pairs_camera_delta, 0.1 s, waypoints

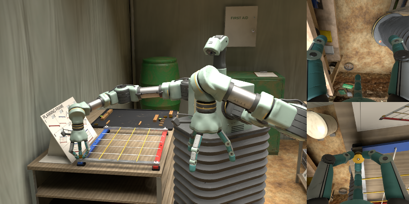R -381 281 1655, 2 97 26, 72 -19 66, 20, tips 0 -18 145, 16 9 145, -15 10 145. L 158 170 971, 2 97 26, -43 -22 87, 142, tips 0 82 147, 71 -41 147, -71 -41 147. Base. Camera 743, -2 -97 -26

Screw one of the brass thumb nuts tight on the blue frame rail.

R: position x=-2 y=+1 z=-10 rotation rx=-0.1 ry=-0.1 rz=+0.1 grip=-15 thumb thumb_x=+0 thumb_y=+21 thumb_z=-11 index index_x=-26 index_y=-15 index_z=-18 middle middle_x=+26 middle_y=-15 middle_z=-17 | L: position x=+0 y=+0 z=+0 rotation rx=+0.0 ry=+0.0 rz=+0.1 | base forward=+0 left=+0 turn_left=+0.0
